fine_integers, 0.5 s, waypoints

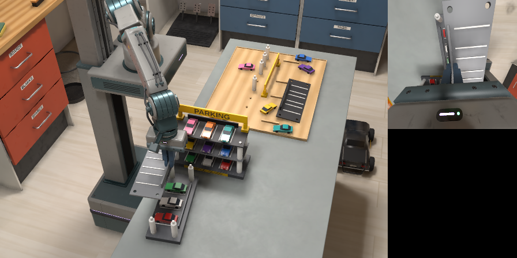R 381 -532 1024, 0 0 -100, -99 -10 0, 4. Base. Camera 801 -1412 2041, -26 69 -67, 95 32 -4
38146,-53201,102424,23305,-21063,-31,442,0,0,0

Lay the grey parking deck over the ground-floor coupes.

38054,-54492,94546,23310,-20984,-22,0,1,-7,2
